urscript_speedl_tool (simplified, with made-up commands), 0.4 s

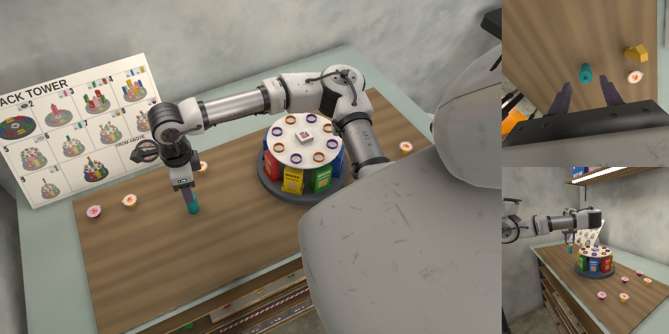R -196 756 537, 0 100 0, -26 0 97, 52. Base. Camera 862, -4 78 62, 100 6 0

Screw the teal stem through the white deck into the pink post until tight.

speedl(in_tool([-0.002, 0.000, 0.091, 0.00, 0.00, 0.00]), a=5)
rq_move(134)
set_base([0.000, 0.000, 0.000])
